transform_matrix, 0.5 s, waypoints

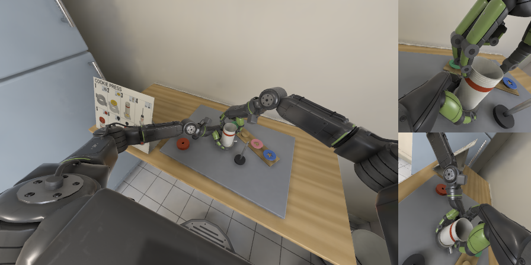R 527 59 143, 0 -1 -100, 23 97 -1, 52, tips 16 14 124, 24 82 125, 6 82 125, -10 40 63, -21 39 57. L 528 63 37, -13 -77 -62, -99 11 7, 67, tips 16 -6 124, 24 -85 125, 7 -91 125, -10 -42 56, -22 -42 51. Base. Camera 95 31 591, 60 25 -76, 39 -92 0
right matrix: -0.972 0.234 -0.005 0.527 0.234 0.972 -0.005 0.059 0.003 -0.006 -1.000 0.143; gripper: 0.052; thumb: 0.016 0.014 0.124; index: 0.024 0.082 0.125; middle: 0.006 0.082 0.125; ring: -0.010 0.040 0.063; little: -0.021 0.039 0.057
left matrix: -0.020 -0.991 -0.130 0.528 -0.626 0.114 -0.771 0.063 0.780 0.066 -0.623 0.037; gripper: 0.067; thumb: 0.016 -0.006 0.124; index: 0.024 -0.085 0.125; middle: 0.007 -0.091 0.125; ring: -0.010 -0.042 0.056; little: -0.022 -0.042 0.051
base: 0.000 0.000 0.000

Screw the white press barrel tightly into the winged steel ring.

right matrix: -0.500 0.866 -0.008 0.528 0.866 0.500 0.003 0.059 0.007 -0.006 -1.000 0.142; gripper: 0.037; thumb: 0.016 0.030 0.122; index: 0.023 0.071 0.124; middle: 0.006 0.071 0.123; ring: -0.010 0.041 0.057; little: -0.021 0.040 0.053
left matrix: -0.019 -0.991 -0.130 0.529 -0.626 0.113 -0.771 0.063 0.779 0.067 -0.623 0.037; gripper: 0.052; thumb: 0.018 -0.041 0.119; index: 0.023 -0.067 0.123; middle: 0.007 -0.072 0.123; ring: -0.010 -0.043 0.056
